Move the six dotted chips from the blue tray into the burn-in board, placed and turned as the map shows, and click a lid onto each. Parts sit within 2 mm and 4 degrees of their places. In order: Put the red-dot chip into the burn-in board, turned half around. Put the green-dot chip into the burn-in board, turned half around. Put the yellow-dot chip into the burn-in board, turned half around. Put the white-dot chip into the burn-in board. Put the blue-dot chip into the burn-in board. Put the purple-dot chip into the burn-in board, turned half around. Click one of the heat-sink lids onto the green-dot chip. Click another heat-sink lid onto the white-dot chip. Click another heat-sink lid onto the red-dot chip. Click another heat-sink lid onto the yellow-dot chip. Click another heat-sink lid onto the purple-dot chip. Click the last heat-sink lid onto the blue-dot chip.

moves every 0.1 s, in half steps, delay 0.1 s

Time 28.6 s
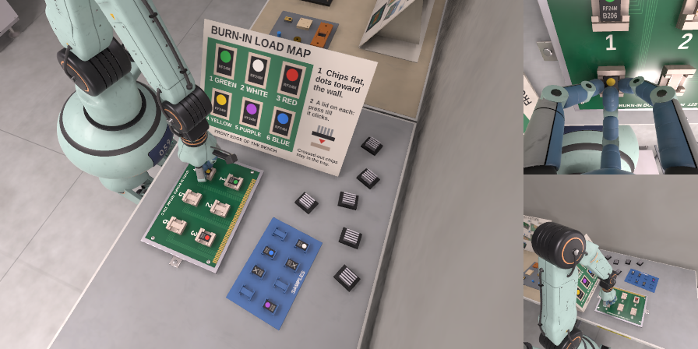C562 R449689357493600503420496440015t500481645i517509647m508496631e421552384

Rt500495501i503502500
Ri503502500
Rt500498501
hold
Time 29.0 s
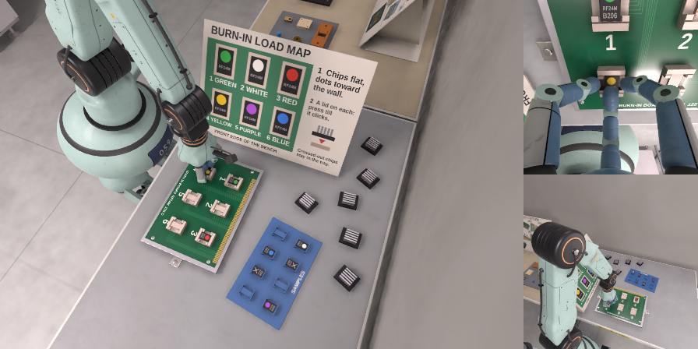C562 R449689357493600503420496440021t500476646i520511647m508496631e421552384

hold
R502484498
R509470492
R537472470500502498500
R570482446498504498500
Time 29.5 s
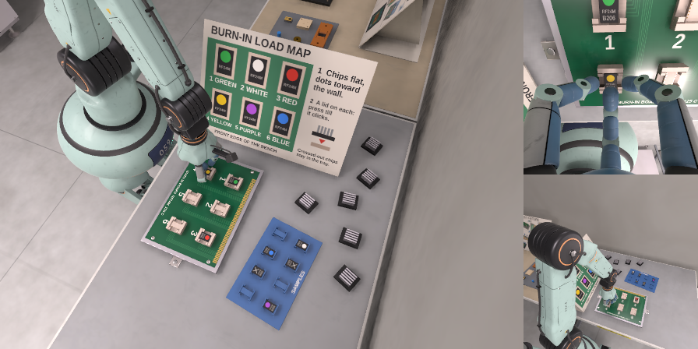C562 R450686357493600503420496440022t500475646i521512647m508496631e419551386

R588492432498504498500
R593502429497504497500
R595506427497504497500
R595506427497504497500
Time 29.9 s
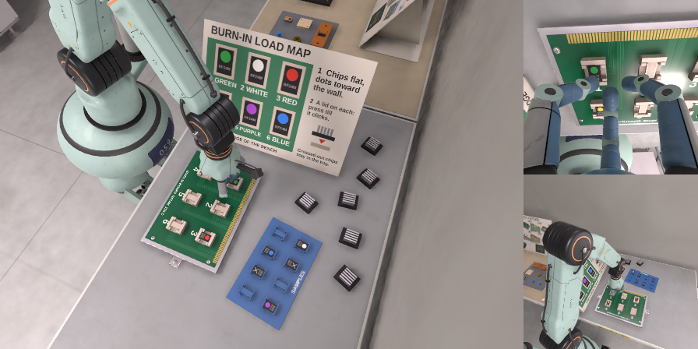C562 R467683343494600502418496443022t500475646i521512647m508496631e428556379

R595506427497506497500
R595508427497506495500
R593508427497504495500
R591508430497504497500
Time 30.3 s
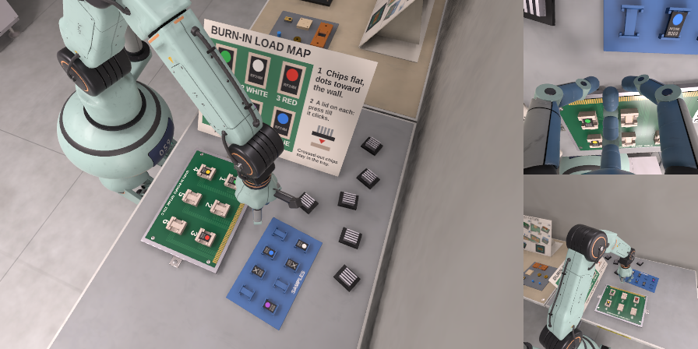C562 R488685326496600501416497446022t500475646i521512647m508496631e440566368

R584506435497504497500
R572506444
R551504459497502497500
R530504475497502497500
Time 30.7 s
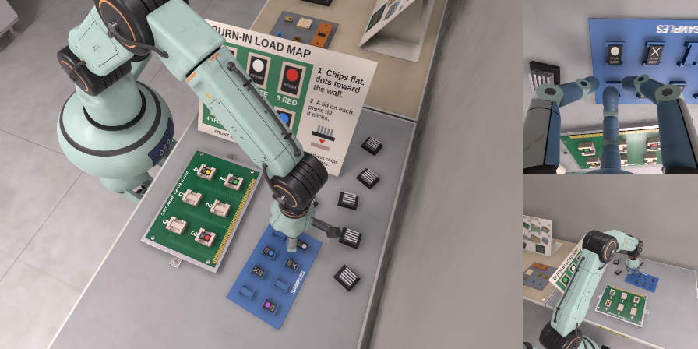C562 R506686312498600500414498448022t500475646i521512647m508496631e450579359

R514500489
hold
hold
hold
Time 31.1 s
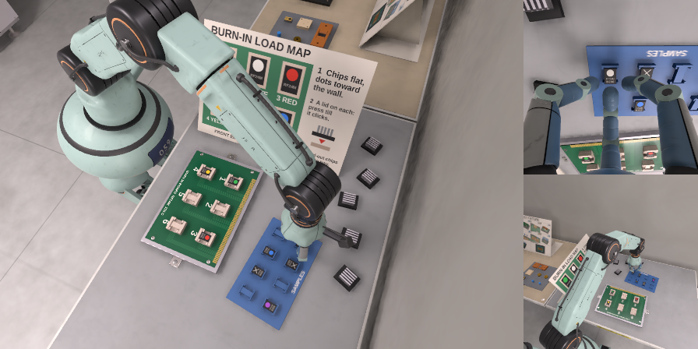C562 R510686309499600499414498449022t500475646i521512647m508496631e452582358

R498516502
R498530502
R498530500
R498522500
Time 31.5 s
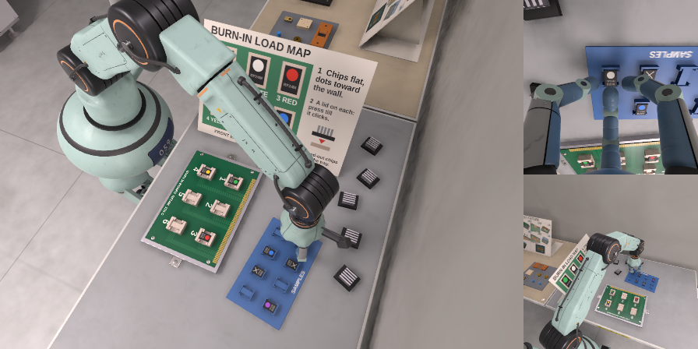C562 R510689309499600499414499449022t500475646i521512647m508496631e453583357

R500514500
R500508500
hold
hold
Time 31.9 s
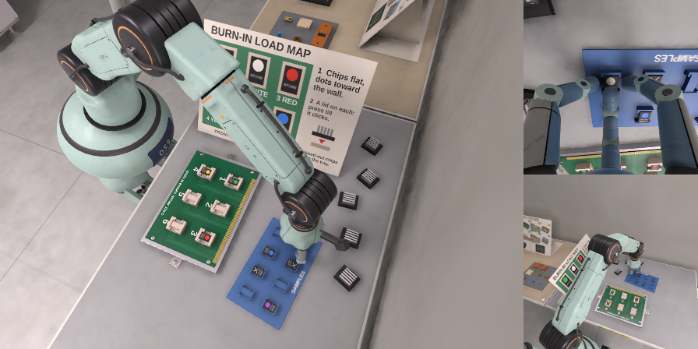C562 R510693309499600499414499449022t500475646i521512647m508496631e454585356

hold
Rt500504501i497499501
hold
Rt500504500i497498500
Rt500504499i497498499
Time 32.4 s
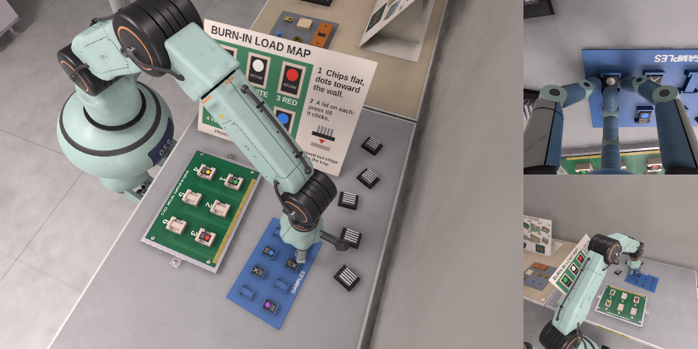C562 R510693309499600499414499449019t500479647i519511648m508496631e454585356

hold
Rt500501500
hold
hold
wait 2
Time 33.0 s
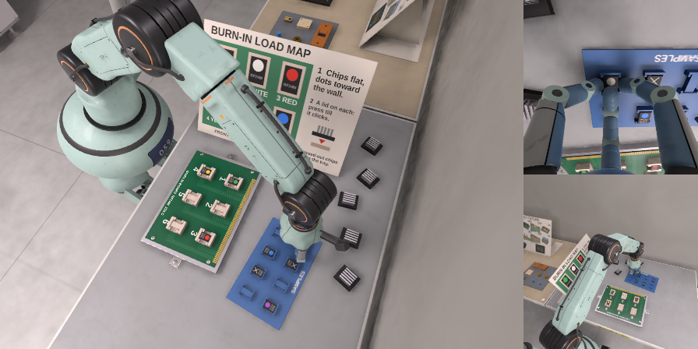C562 R510693309499600499414499449015t500481647i517510647m508496631e454585356

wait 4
Rt500502500i498499500
hold
hold
hold
Rt500502499i498499499
Rt500503498i497498499
Rt500504498i496497499
hold
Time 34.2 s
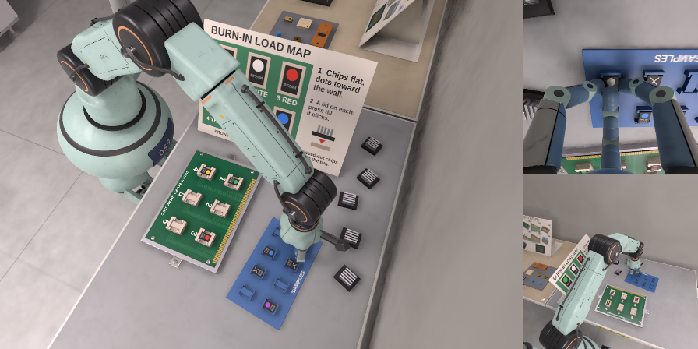C562 R510693309499600499414499449013t500483647i516509647m508496631e454585356

Ri496497498
hold
hold
R498482502
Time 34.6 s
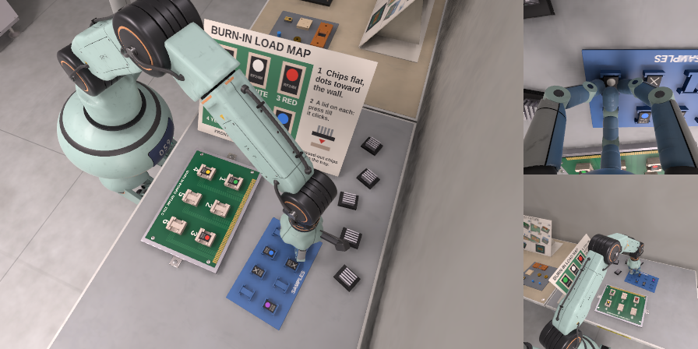C562 R510693309499600499414499449012t500483646i515509647m508496631e454585356

R489466506
R455460520500496502500
R417464534503494503500
R395474545503494503500
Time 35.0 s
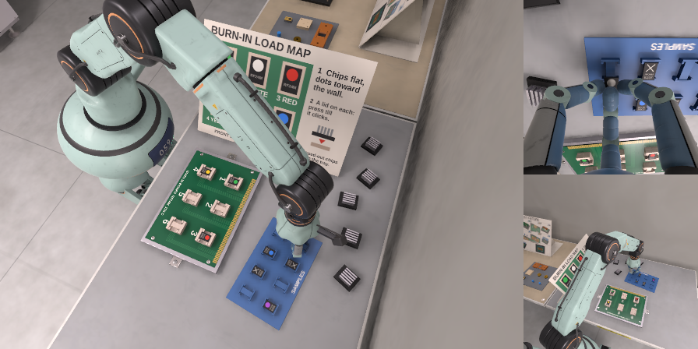C562 R506687311499600499415498448012t500483646i514509647m508496631e450579359

R386488549503492505500
R382494550505492505500
R386496549505494505500
R395498545503494505500
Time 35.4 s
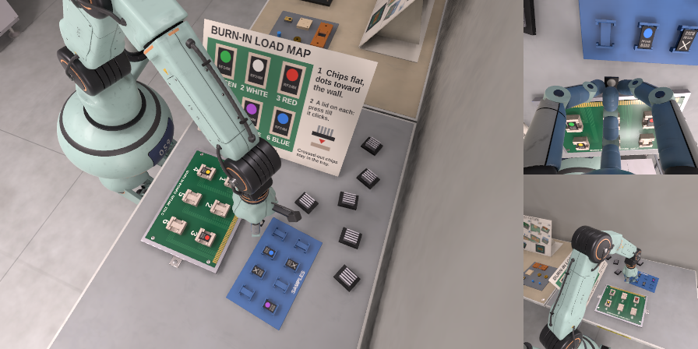C562 R485684320497600500417497444012t500483646i514509647m508496631e437565367

R410498539503494505500
R436498528503496505500
R461500517503498503500
R483500508
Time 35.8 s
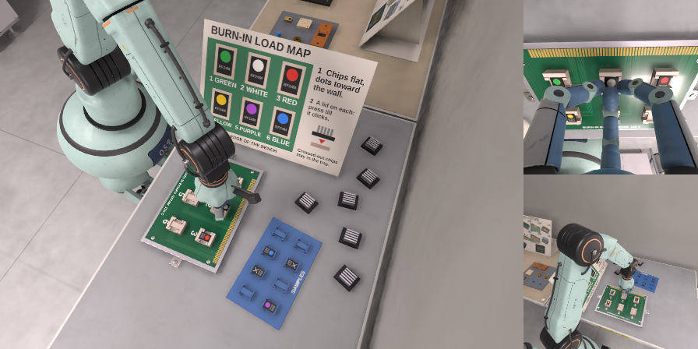C562 R462683330494600502420497440012t500483646i514509647m508496631e428557373

hold
hold
hold
R500512498500496502500
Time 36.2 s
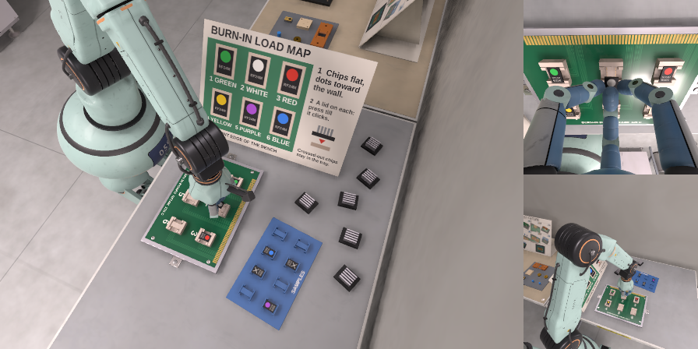C562 R460683331493600503420497440012t500483646i514509647m508496631e427557374

R500522500501494504500
R502524500501494504500
R502518500500494502500
R500512500
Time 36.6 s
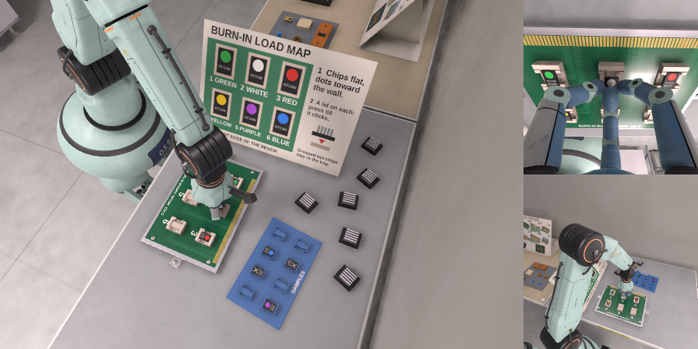C562 R460687331491600503423495437012t500483646i514509647m508496631e429559372

R500508500
R500506500
hold
hold
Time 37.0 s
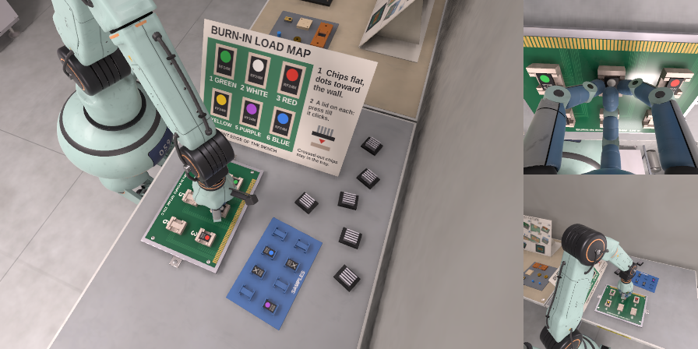C562 R460689331491600503424495436012t500483646i514509647m508496631e431560370

hold
Rt500497499i503501500
hold
Rt500497499
Rt500495500i502502500
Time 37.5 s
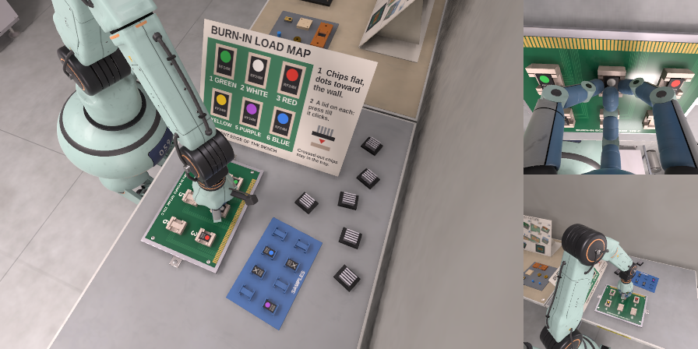C562 R460689331491600503424495436015t500481645i516510647m508496631e431560370

Rt500495501i503501500
Ri503501500
Rt500498501i504501500
hold
